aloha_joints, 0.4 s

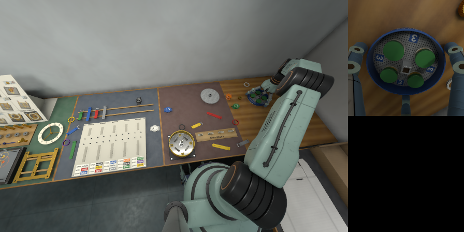R joints 43 65 49 6 60 -53, 480 -465 825, 0 0 -100, 99 13 0, 142, tips 0 -82 147, 71 41 147, -71 41 147. Torso joints 279. Base. Head -6 63. Camera 35 203 1510, 45 -5 -89, -11 -99 0
[0.743, 1.134, 0.854, 0.103, 1.053, -0.924, 1.00, 0.000, -0.082, 0.147, 0.071, 0.041, 0.147, -0.071, 0.041, 0.147, 0.279, 0.000, 0.000, 0.000, -0.106, 1.097]

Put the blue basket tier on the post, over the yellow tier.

[0.742, 1.133, 0.859, 0.103, 1.046, -0.924, 0.81, 0.000, -0.068, 0.149, 0.052, 0.030, 0.150, -0.053, 0.031, 0.150, 0.280, 0.000, 0.000, 0.000, -0.105, 1.097]
